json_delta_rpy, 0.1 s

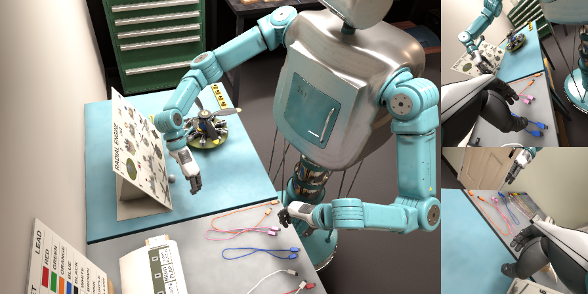R 533 -81 90, 0 0 -100, 10 100 0, 40, tips 15 20 124, 21 75 125, 5 74 125. L 372 241 113, 0 0 -100, -26 97 0, 40, tips 15 -19 124, 21 -74 126, 4 -74 125. Base. Camera 844 521 962, -40 -57 -72, -83 56 2

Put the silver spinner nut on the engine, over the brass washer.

{"right": {"position": {"x": 3.5, "y": -23.8, "z": -3.8}, "rotation": {"roll": 0.7, "pitch": 0.2, "yaw": -1.8}, "grip": 0.42}}
